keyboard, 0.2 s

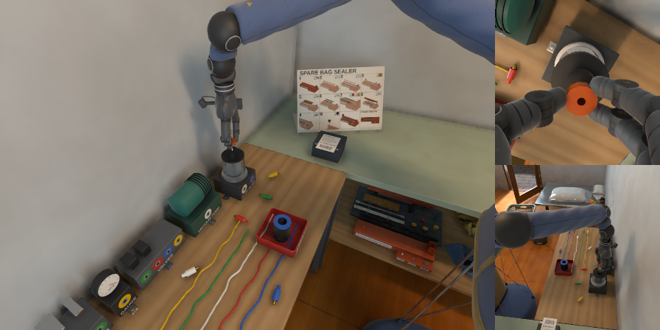R -82 500 728, 0 100 0, 11 0 99, 21, tips 0 -21 174, 15 22 177, -15 23 177. Camera 725, -3 64 76, 100 5 0

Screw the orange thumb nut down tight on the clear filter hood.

> f3 x15
